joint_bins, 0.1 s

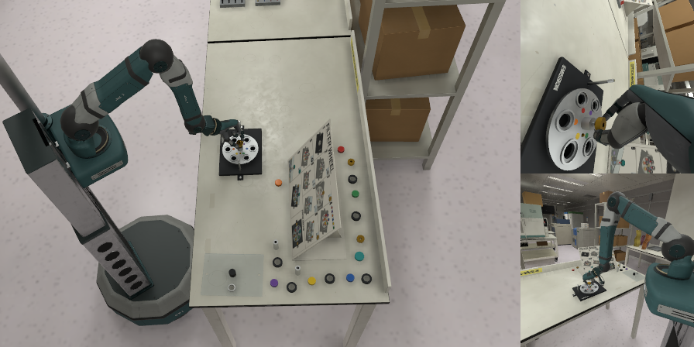R joints 13 54 123 -44 -46, 543 -122 971, 20 -48 -85, 93 38 0, 12, tips 15 27 124, 15 64 126, 7 44 63. Torso joints 854. Base. Camera 78 -1154 2565, 24 46 -85, 84 -54 -6

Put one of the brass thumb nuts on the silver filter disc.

128 129 128 127 128 0 128 128 128 128 128 128 128 128 128 128 128 128 128
